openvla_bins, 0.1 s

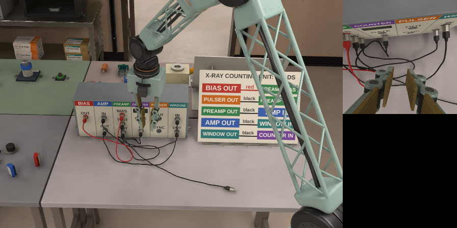R -91 35 1541, -2 77 64, 97 18 -18, 27. Camera 1087, 2 -81 -58

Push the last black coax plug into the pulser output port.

145 138 121 128 149 142 40
